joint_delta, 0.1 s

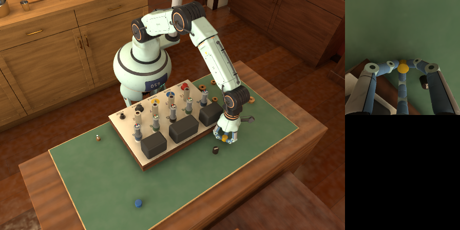R joints -1 42 75 0 54 62, 589 18 31, 0 1 -100, 49 -87 -1, 19, tips 0 -17 145, 16 9 146, -15 8 145. Torso joints 269. Base. Camera 1014 -583 999, -52 38 -77, 57 82 3

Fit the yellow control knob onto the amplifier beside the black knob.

R501470498500532499485t500518490i476486484m524487484 B500500500
